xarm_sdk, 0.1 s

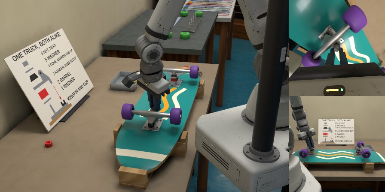R 298 270 956, 20 -16 -97, 96 23 16, 13. Base. Camera -651 718 1489, 83 -36 -43, -41 -91 -3
arm.set_servo_cartesian([298.0, 270.2, 956.0, 170.9, 11.7, 101.9])
arm.set_gripper_position(100)
base.move(0.0, 0.0, 0.0)

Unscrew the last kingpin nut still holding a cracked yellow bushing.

arm.set_servo_cartesian([300.5, 272.3, 955.8, 177.8, 14.5, 133.0])
arm.set_gripper_position(67)
base.move(-0.1, 0.0, 0.0)
